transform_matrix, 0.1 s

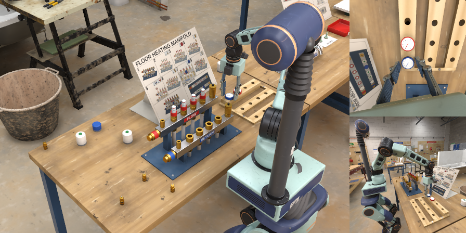R 477 -296 56, 1 0 -100, -97 -26 -1, 51. Base. Camera -569 1048 1253, 57 -54 -62, -69 -72 0
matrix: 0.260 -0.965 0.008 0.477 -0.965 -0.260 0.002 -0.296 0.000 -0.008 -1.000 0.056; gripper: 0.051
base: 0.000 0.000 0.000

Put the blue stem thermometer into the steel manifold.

matrix: 0.260 -0.966 0.008 0.477 -0.966 -0.260 0.003 -0.296 -0.001 -0.008 -1.000 0.056; gripper: 0.016
